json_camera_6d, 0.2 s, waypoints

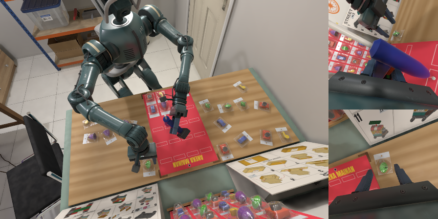R -78 234 738, 9 67 74, -99 14 -1, 60. L 42 102 766, -21 97 -13, -20 9 98, 39. Base. Camera 1661, -5 -51 -86
{"right": {"position": [-0.078, 0.234, 0.738], "rotation": [0.112, 0.727, -0.677, -0.990, 0.142, -0.011], "gripper": 0.060}, "left": {"position": [0.042, 0.102, 0.766], "rotation": [-0.959, -0.227, -0.171, -0.195, 0.089, 0.977], "gripper": 0.039}, "base": [0.000, 0.000, 0.000]}

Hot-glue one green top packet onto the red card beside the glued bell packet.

{"right": {"position": [-0.077, 0.243, 0.751], "rotation": [0.109, 0.729, -0.676, -0.991, 0.137, -0.013], "gripper": 0.060}, "left": {"position": [0.043, 0.102, 0.766], "rotation": [-0.959, -0.228, -0.171, -0.195, 0.089, 0.977], "gripper": 0.030}, "base": [0.000, 0.000, 0.000]}
